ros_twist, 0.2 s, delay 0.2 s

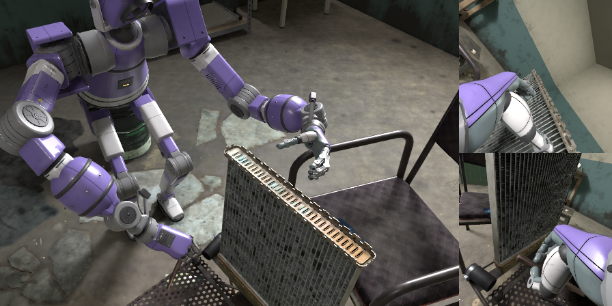R 625 -78 584, -11 32 -94, 84 54 9, 2, tips 17 33 107, 19 54 108, 6 45 63, -10 43 55. L 683 215 829, 15 -98 11, -99 -15 0, 90, tips 15 6 124, 21 -99 125, 4 -99 125, -12 -100 122. Camera 1203 -295 1495, -63 38 -68, 52 85 -1

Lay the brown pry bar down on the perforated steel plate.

right_twist: {linear: {x: 0.015, y: -0.047, z: -0.227}, angular: {x: -0.57, y: -0.21, z: 0.01}}
right_gripper: {position: 0.000}
right_thumb: {thumb_x: 0.000, thumb_y: 0.000, thumb_z: 0.000}
right_index: {index_x: 0.000, index_y: 0.000, index_z: 0.000}
right_middle: {middle_x: 0.000, middle_y: 0.000, middle_z: 0.000}
right_ring: {ring_x: 0.000, ring_y: 0.000, ring_z: 0.000}
left_twist: {linear: {x: 0.000, y: 0.000, z: 0.000}, angular: {x: 0.00, y: 0.00, z: 0.00}}
left_gripper: {position: 0.090}
left_thumb: {thumb_x: 0.000, thumb_y: 0.000, thumb_z: 0.000}
left_index: {index_x: 0.000, index_y: 0.000, index_z: 0.000}
left_middle: {middle_x: 0.000, middle_y: 0.000, middle_z: 0.000}
left_ring: {ring_x: 0.000, ring_y: 0.000, ring_z: 0.000}
